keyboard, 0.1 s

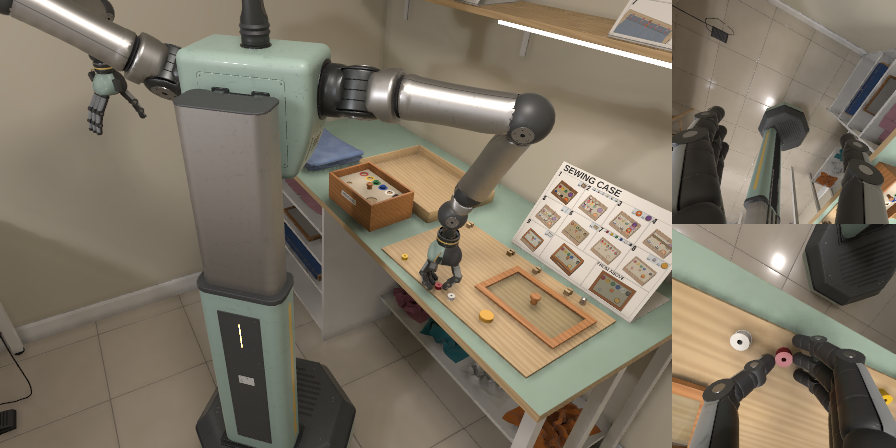R 314 890 1019, 0 100 1, -88 -1 48, 19, tips 0 -19 145, 23 18 146, 0 17 147, -23 17 146. L -639 547 1339, 0 100 1, 65 -1 76, 126, tips 0 76 145, 23 -74 147, 0 -74 147, -23 -74 147. Base. Camera 917, 1 56 83, 100 -2 0

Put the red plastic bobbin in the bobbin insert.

R> x17 thumb 0 -1 0 middle 0 1 0
